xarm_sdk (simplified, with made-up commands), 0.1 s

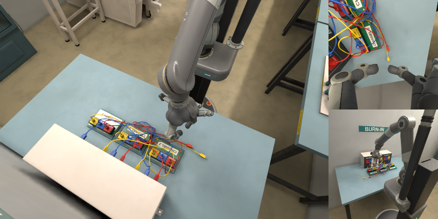R 500 99 190, 7 22 -97, -93 38 2, 22, tips 0 -24 158, 30 125 157, 0 22 160, -30 125 157. Base. Camera 778 135 839, -44 -20 -87, -43 90 1
arm.set_servo_cartesian([500.1, 98.6, 190.3, 178.7, 13.3, -112.4])
arm.set_gripper_position(123)
arm.move_thumb(0.0, -23.8, 157.8)
arm.move_index(30.3, 124.6, 156.9)
arm.move_middle(0.0, 21.6, 160.1)
arm.move_ring(-30.3, 124.8, 156.8)
base.move(0.0, 0.0, 0.0)

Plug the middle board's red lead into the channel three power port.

arm.set_servo_cartesian([488.4, 123.6, 162.1, 180.3, 10.0, -99.5])
arm.move_thumb(0.0, -24.3, 158.0)
arm.move_index(30.3, 124.8, 156.6)
arm.move_middle(0.0, 22.0, 160.3)
arm.move_ring(-30.3, 125.0, 156.6)
base.move(0.2, 0.0, 0.0)
